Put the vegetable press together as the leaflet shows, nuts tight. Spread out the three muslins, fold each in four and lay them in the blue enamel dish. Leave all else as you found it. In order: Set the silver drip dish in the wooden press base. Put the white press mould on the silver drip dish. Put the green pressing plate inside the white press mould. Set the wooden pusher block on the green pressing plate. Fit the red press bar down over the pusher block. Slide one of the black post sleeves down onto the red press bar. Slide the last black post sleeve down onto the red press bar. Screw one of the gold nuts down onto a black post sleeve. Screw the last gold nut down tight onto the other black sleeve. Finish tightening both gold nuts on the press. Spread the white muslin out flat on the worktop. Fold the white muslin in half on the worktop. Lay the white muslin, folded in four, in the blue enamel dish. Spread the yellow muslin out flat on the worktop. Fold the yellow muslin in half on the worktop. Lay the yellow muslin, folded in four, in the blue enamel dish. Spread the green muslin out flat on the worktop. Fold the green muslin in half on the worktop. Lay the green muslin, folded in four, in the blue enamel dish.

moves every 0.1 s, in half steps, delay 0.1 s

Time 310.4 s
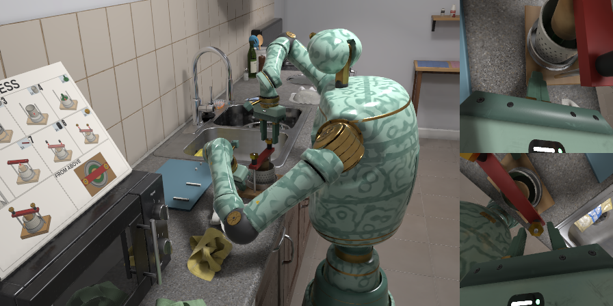C523 R529644612501600499432501574043e551571680 L505675584535581546579501439000e502653492

hold
hold
R500500500500500500493
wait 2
R500500500500500500493
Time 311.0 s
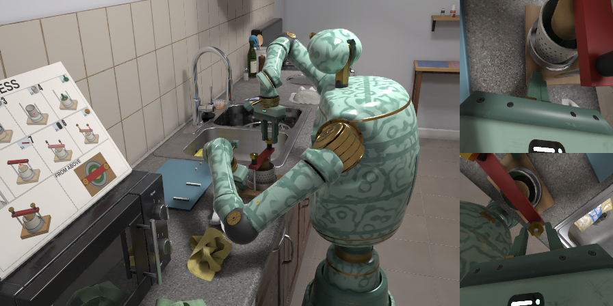C523 R530644612501600499432501574036e551571680 L505675584535581546579501439000e502653492

hold
R500500500500500500493
hold
R500500500500500500493
R500500500500500500504
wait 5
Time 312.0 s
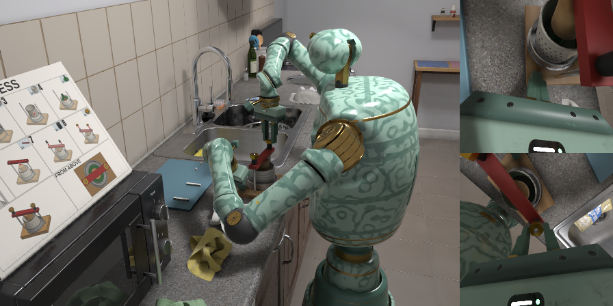C523 R530644612500600499432501573028e551571680 L505675584535581546579501439000e502653492

R500500500500508500500
R500500500500520500500
R500500500499528498500
R500500500499530498500
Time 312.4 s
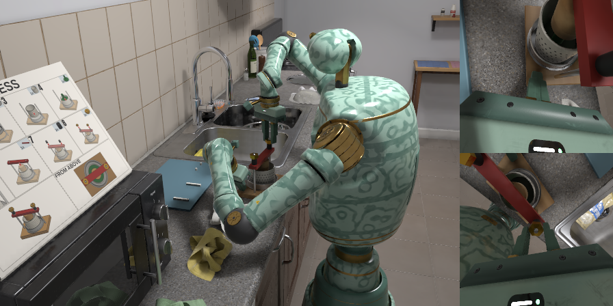C523 R530644612500600499439501579028e551571680 L505675584535581546579501439000e502653492

R500500500500532500500
R500500500500534500500
R500500500499532498500
R500500500499532498500
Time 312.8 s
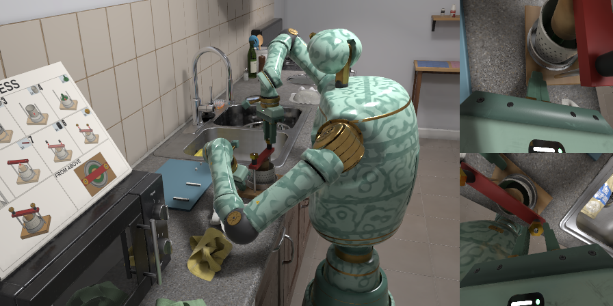C523 R530644612500600499459501591028e552568678 L505675584535581546579501439000e502653492

R498500501500532500500
R498500501500532500500
R498500501502532499500
R498500501502532499500
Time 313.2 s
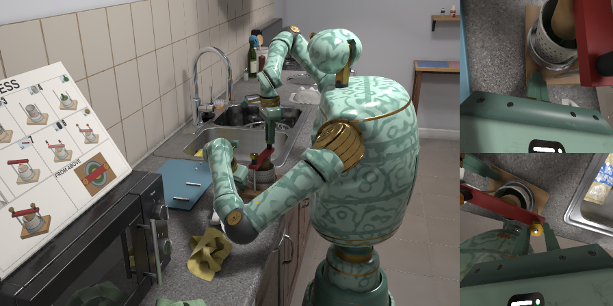C523 R530644612500600499481501598028e553565677 L505675584535581546579501439000e502653492

R498500501500532500500
R498500501500532500500
R500498500500532500500
R500498500500532500500
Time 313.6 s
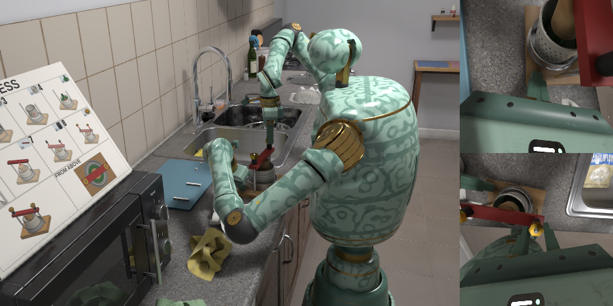C523 R530644612500600499504501600028e554563675 L505675584535581546579501439000e502653492

R500498500499532498500
R500498500499532498500
R500498500500528500500
hold
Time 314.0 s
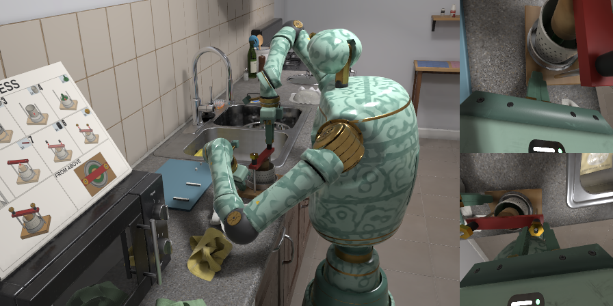C523 R530644612501600499526501597028e556560674 L505675584535581546579501439000e502653492

hold
hold
R500498500500514500500
R500498500501542498500
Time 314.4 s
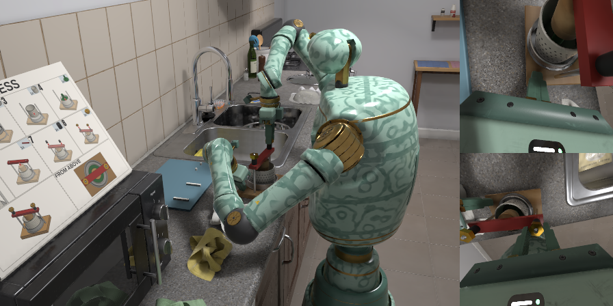C523 R530644612500600499531501595028e556559673 L505675584535581546579500439000e502653492

R500498500501564498500
R499498498501572498500
R499500498500574500500
R498500501500574500504
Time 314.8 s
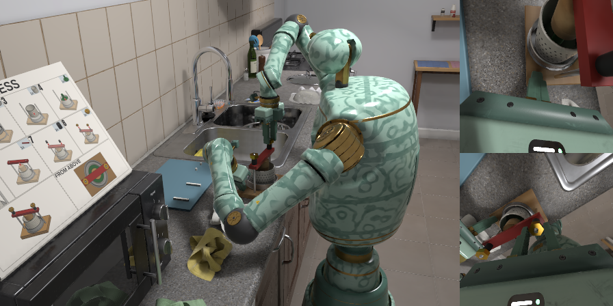C523 R530644611501600499569500572030e558554669 L505675584535581546579501439000e502653492

R498498501499572498500
R500498500499572498500
R500498500502572499500
R500500500501572498504
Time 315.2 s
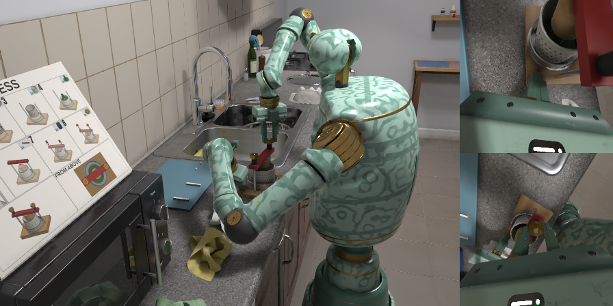C523 R529644611500600499598500521029e563546660 L505675584535581546579500439000e502653492

R500500500501570498504
R500500500499546498500
R500500500500518500504
hold
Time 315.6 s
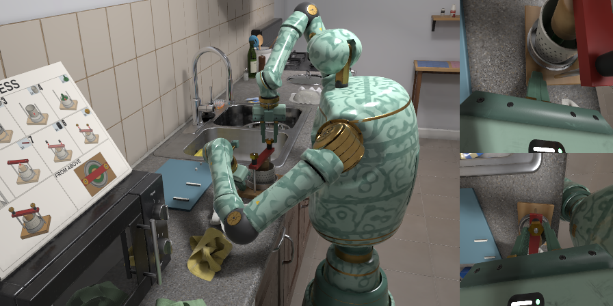C523 R529644611501600499599499487030e565543655 L505675584535581546579501439000e502653492

hold
hold
hold
R500500500500500500514
hold
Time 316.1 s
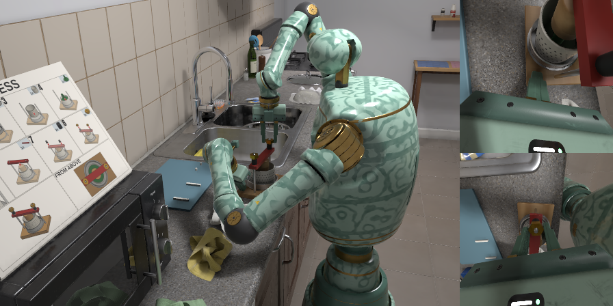C523 R529644611500600499599499487042e565543655 L505675584535581546579501439000e502653492

hold
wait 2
R500500500500478500500
R501500502500430500500
R499500502499394502500
